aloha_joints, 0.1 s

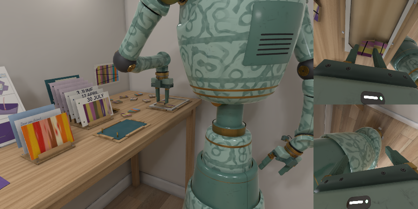R joints -27 7 2 35 137 -36 79, -11 -253 568, 38 31 -87, -15 -91 -39, 110. L joints 34 26 -61 95 74 -109 38, 385 129 845, 1 0 -100, -79 -61 0, 42. Torso joints 438. Base. Camera -632 523 1139, 91 -32 -28, -34 -94 -2
[0.600, 0.454, -1.059, 1.663, 1.294, -1.899, 0.660, 0.38, -0.470, 0.125, 0.037, 0.619, 2.385, -0.628, 1.387, 1.00, 0.438, 0.000, 0.000, 0.000]

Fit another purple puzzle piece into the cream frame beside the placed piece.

[0.604, 0.448, -1.061, 1.653, 1.301, -1.906, 0.663, 0.33, -0.469, 0.125, 0.037, 0.618, 2.386, -0.629, 1.386, 1.00, 0.438, 0.000, 0.000, 0.000]
